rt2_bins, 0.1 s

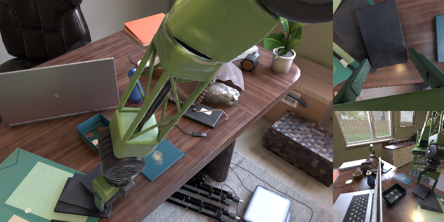R 869 213 31, 27 -5 -96, -19 -98 -1, 87. Camera 535 494 722, 37 -63 -68, -86 -51 -1

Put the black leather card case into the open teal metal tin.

0 128 128 128 127 127 128 88
